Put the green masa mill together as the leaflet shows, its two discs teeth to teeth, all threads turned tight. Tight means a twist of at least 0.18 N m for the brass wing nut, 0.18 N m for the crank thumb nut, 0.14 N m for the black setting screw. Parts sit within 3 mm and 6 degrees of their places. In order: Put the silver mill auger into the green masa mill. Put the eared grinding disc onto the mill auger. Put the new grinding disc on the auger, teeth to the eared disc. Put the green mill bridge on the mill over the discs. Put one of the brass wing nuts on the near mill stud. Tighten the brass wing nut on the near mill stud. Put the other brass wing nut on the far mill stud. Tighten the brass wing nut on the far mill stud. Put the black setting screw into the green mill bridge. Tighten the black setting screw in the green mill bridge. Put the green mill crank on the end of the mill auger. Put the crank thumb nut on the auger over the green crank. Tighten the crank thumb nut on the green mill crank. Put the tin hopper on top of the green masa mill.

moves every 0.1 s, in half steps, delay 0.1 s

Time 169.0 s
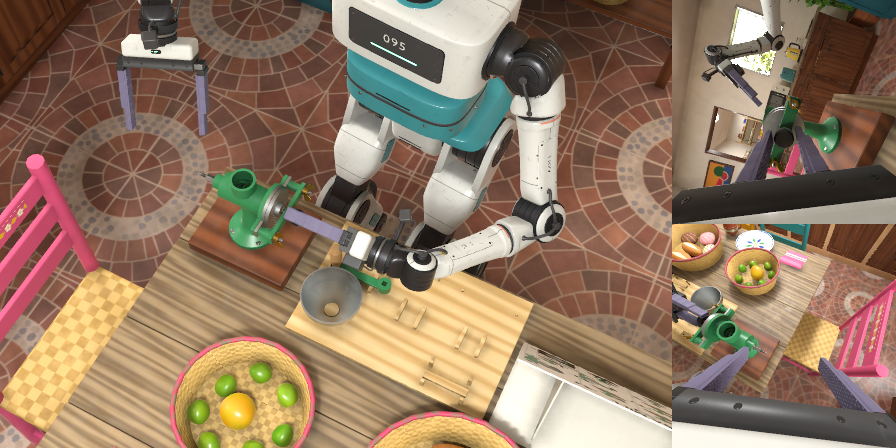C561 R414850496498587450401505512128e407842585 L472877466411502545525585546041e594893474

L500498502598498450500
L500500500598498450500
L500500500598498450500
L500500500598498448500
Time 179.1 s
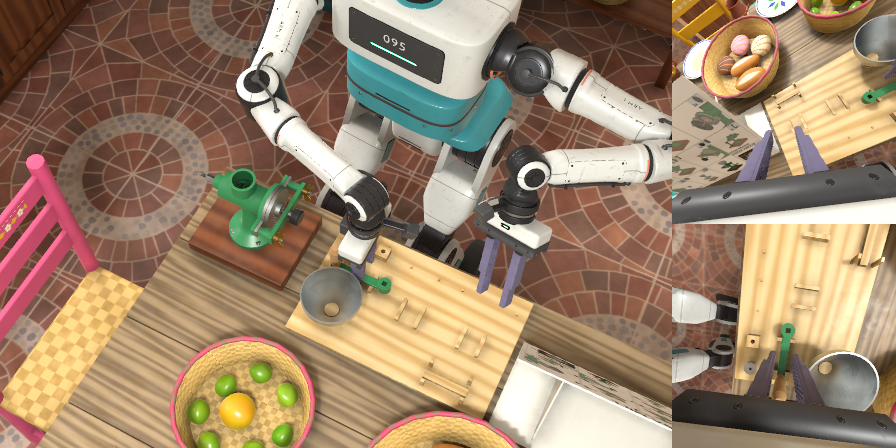C561 R507901449500600501456501410029e459837507 L565877422488587453430526566040e647827469

hold
hold
hold
R502510500
R502522498
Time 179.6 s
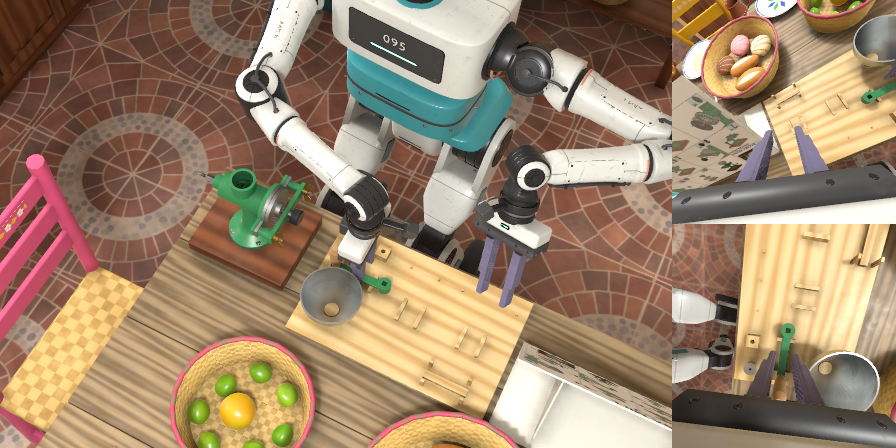C561 R507902449500600500456500410029e459837507 L565877422487587453430526566040e647827469

R500534496
R500542496
R500540498
R500532498
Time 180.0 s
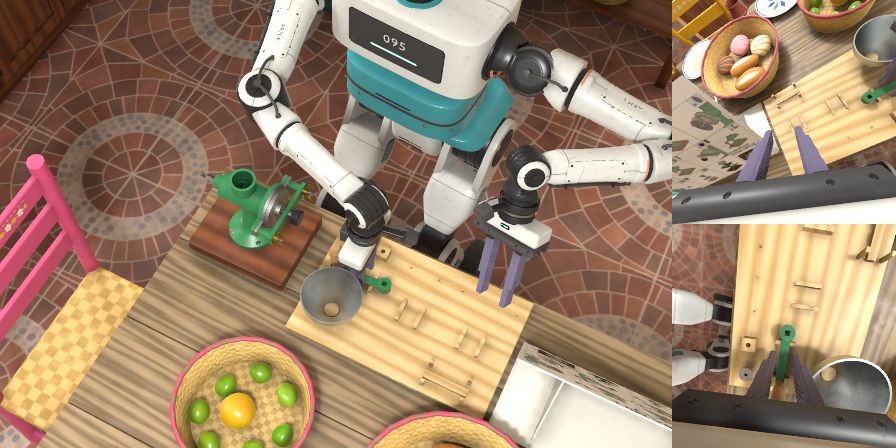C561 R507909449500600501456501410029e460840507 L565877422487587453430526566040e647827469

R500524500
R500516500
R500506500
hold
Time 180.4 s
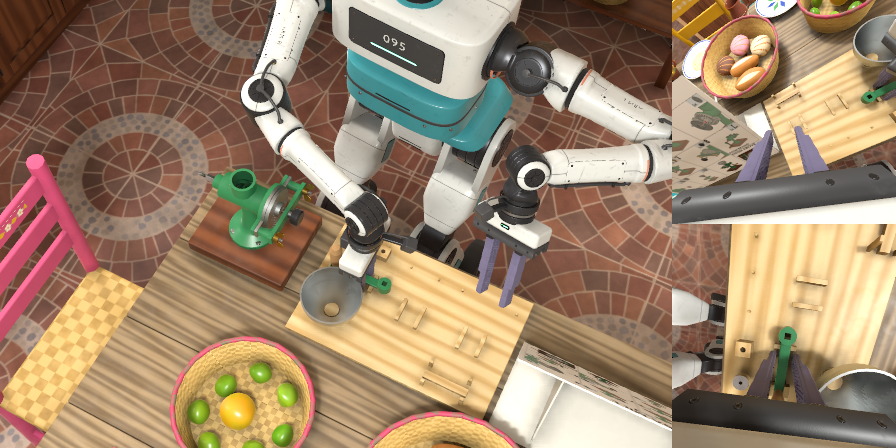C561 R507914449500600500455500410029e461843507 L565877422487587453430526566040e647827469

R500500500500502500470
hold
R500500500500500500500
hold
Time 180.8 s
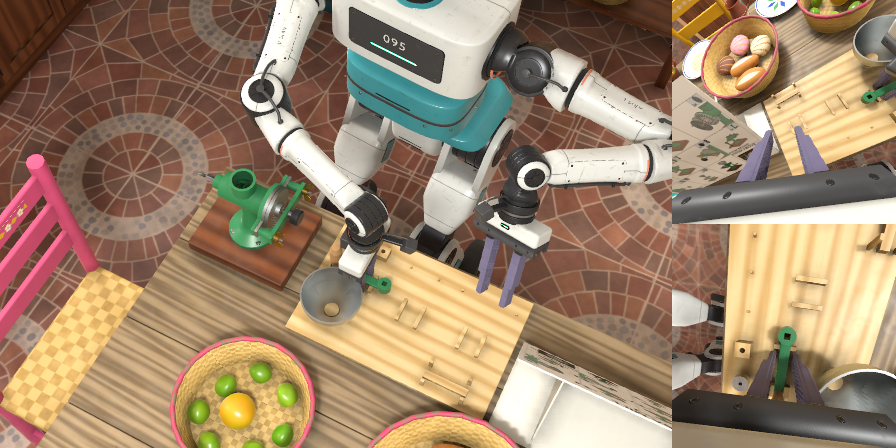C561 R507914449500600500455500411029e461843507 L565877422487587453430526566040e647827469

hold
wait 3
R500490500
R500476502
R503460514498502496500
